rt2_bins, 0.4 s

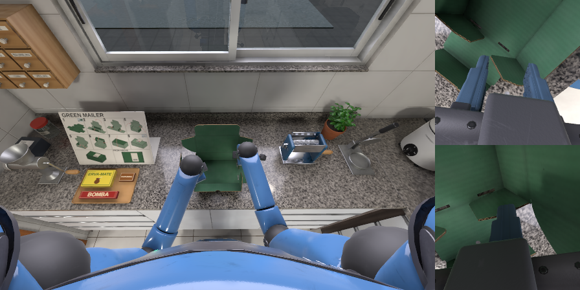R 544 -124 89, 41 -1 -91, 91 -1 41, 0. L 434 82 130, 31 0 -95, -87 -41 -28, 46. Base. Head -1 56. Camera 97 -1 850, 57 -1 -82, -1 -100 0

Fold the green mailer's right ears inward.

0 128 128 128 128 128 128 252 120 148 116 154 126 53 131 128 128 128 128 128
